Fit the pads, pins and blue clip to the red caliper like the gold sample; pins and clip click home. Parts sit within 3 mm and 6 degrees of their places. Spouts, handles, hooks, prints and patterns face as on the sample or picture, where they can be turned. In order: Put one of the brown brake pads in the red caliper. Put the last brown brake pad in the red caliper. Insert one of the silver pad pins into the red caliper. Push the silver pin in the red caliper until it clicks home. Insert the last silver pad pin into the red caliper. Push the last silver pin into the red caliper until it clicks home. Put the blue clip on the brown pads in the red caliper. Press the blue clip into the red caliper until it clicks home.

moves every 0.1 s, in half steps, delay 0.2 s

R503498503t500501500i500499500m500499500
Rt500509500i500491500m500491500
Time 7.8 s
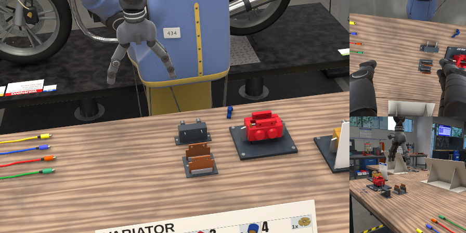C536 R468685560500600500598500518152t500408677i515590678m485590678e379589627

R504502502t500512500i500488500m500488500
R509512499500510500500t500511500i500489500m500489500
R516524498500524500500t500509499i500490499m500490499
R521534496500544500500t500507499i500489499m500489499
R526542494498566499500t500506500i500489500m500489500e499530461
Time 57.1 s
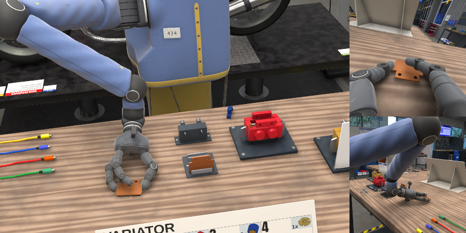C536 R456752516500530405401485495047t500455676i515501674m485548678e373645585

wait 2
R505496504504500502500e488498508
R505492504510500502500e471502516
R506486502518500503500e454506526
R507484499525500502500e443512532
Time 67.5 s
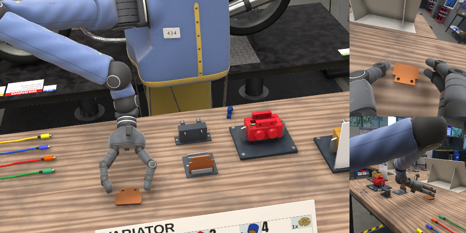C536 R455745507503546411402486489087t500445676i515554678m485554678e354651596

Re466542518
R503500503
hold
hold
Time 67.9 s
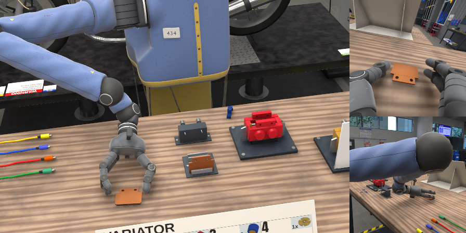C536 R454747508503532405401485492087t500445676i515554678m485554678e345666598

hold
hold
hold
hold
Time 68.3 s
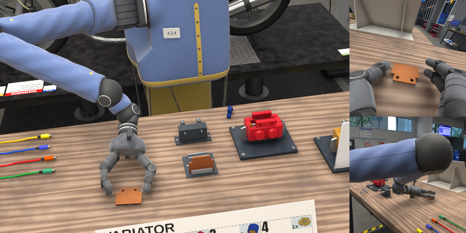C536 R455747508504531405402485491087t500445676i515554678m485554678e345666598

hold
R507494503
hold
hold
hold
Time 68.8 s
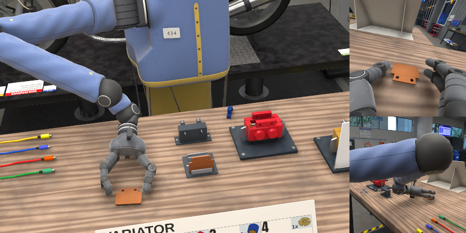C536 R455747508504531405402485491087t500445676i515554678m485554678e345666598

R506502502t500502500i500499500m500499500
R506508502497502501500t500507500i500495500m500495500
R506512500t500503500i500498500m500498500
R506512500499500502500t500507500i500494500m500494500
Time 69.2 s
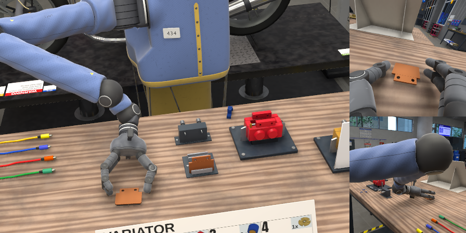C536 R455748507504531405402485491086t500445677i515554678m485553678e345666598

R506508500t500498500i500501500m500501500
R506506502i500501500
R506502502t500496500
R504500502
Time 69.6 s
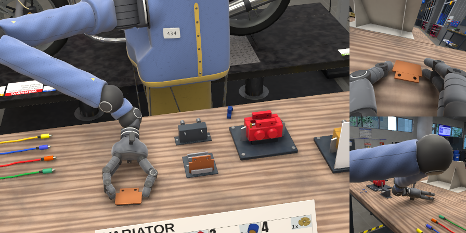C536 R456751507503530405402484492079t500449677i515551678m485551678e347667596

Rt500497500
hold
Rt500496500
hold
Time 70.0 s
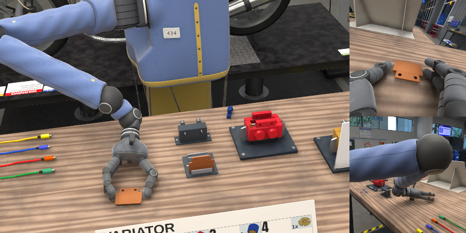C536 R456752507503530405402485492080t500449676i515552678m485552678e347667596

Rt500503500i500496500m500496500
R503500503t500512500i500488500m500488500
Ri500488500
Rt500502500i500499500m500499500
Rt500504499i500500499m500495499
Rt500509498i500497499m500491498
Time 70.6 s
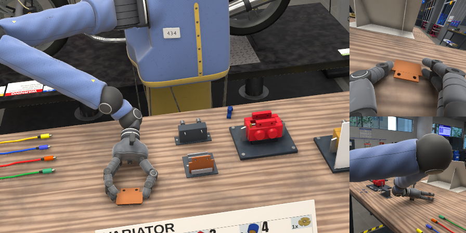C536 R456752507503530405401485492069t500453677i515543678m485547678e347666596

Rt500511498i500494499m500489498
Rt500514498i500492499m500486498
Ri500494499m500485498
Ri500495500m500484499
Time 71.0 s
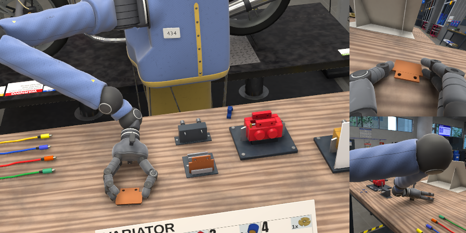C536 R456752507503530405402485492067t500455676i515540677m485548678e347666596

Rt500513498i500497500
R504498502m500483498
R506494502504500502500
R506490500510500502500
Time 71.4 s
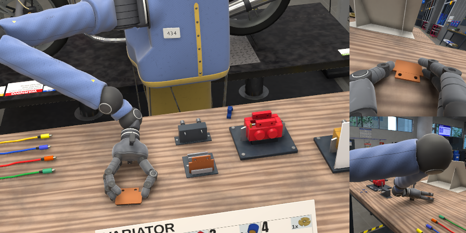C536 R456752507503530405402485492063t500456676i515534677m485549678e347667596

R505486498516500503500
R503482497523502501500
R502482496530502502500
R500480494536502502500
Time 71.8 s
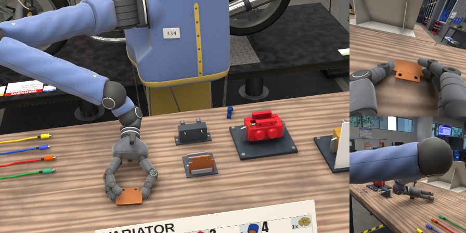C536 R457751506504538408402484490062t500456676i515534677m485549678e349668594

R501480492540502504500
R501478492540502502500e523452497
R502482490540502502500
R503482488542500503500
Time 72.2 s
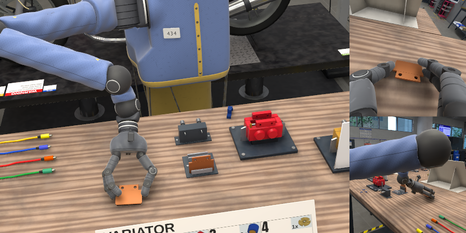C536 R456749505503557418402486487062t500456676i515534677m485549678e352662593

R503484488542500503500e528466490
R503486488540500502500e536462487
R504484486540500502500e540470482
R504488486540500502500e545482476
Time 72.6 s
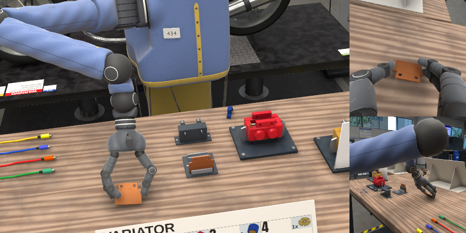C536 R456747502502579439402489484062t500456676i515534677m485549678e357653592

R503488484540500502500e553480472
R503490484539500501500e566464473
R502490486538500503500e575464471
R504490486540500504500e586470467
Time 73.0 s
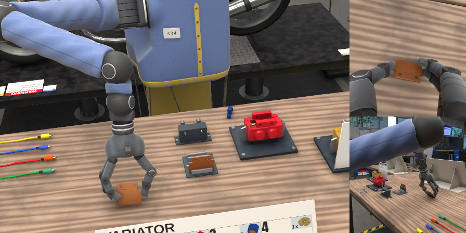C536 R457745499501593464402494481062t500456676i515534677m485549678e367647588

R504490486540500502500e595470464
R504490484536500502500e603468467
R503488488530500502500e597474471
R503488493523500501500e582484476
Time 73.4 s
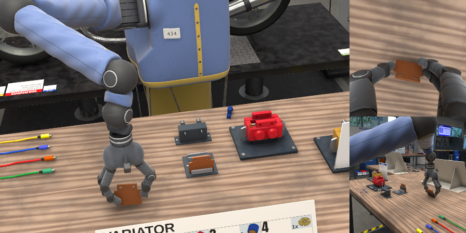C536 R457745497500600493402499480062t500456676i515534677m485549678e384639582

R501488498513500501500
hold
hold
hold
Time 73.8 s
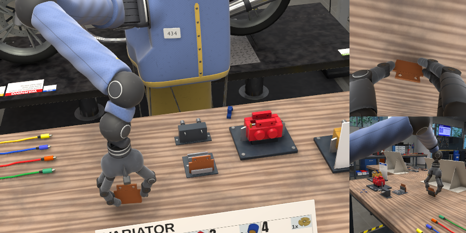C536 R457743495500600510402502480062t500456676i515534677m485549678e399634578

hold
hold
R502498501
R499498502
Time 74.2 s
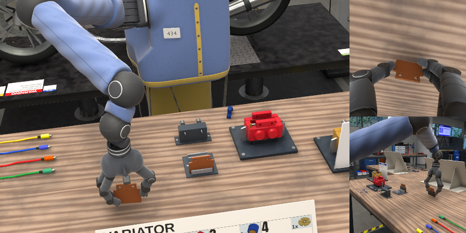C536 R457743495499600510402501480062t500456676i515534677m485549678e399634578

hold
hold
hold
R503494503
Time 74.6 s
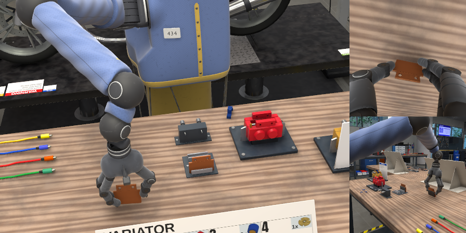C536 R457743495499600510402501480062t500456676i515534677m485549678e399634578

R503492503
R505482504e515492500
R508470508500502500500e522478505
R511450511500504500500e526464511
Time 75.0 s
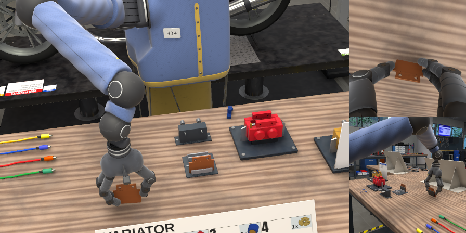C536 R457742495499600510402501480062t500456676i515534677m485549678e399633578

R514436513500508500500e523464512
R522424516502520501500e523466512
R529420523502534501500e526458515
R541424531504550502500e520462519
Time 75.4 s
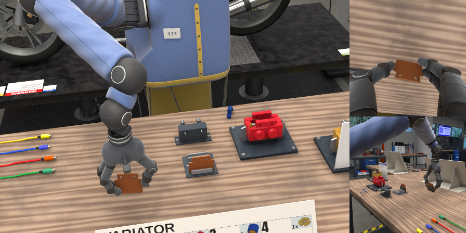C536 R459732496500599510401502484062t500456676i515534677m485549678e402626581

R552436541504560500500e514466519
R560458547505564498500e497486512
R567474552503564497500e480506502
R571488554503566497500
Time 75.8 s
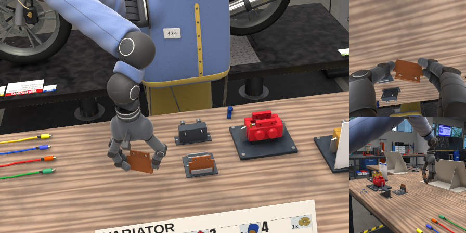C536 R470717504505599511404502528062t500456676i515534677m485549678e404616587

R571494554503566497500
R573498555504566495500
R572498556504566495500
R572498556502566494500
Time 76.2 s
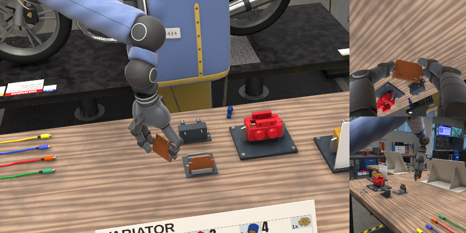C536 R483716514511599509424502565062t500456676i515534677m485549678e399619587

R573496555502566496500e482526490
R572496556502566496500e491522490
R572496556502564496500e498522488
R572498556500566494500e503520488
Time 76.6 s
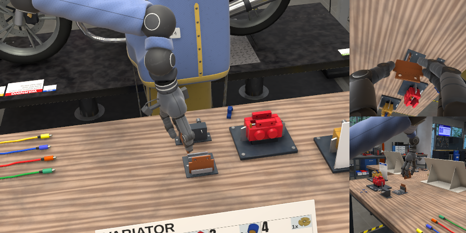C536 R498716525517599503463503593062t500456676i515534677m485549678e394625585

R574498555500566494500
R573498555500566496500e528490495
R572498556499566497500e543470501
R575496558497566497500e553472498
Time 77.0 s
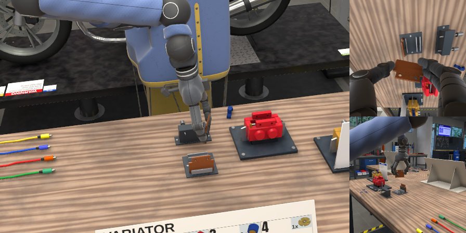C536 R513716536519598494510504599062t500456676i515534677m485549678e395627583

R575496558497566497500e561480493
R574498555498566495500e576460506
R573498555499566497500e589454510
R574496557499566497500e601448517
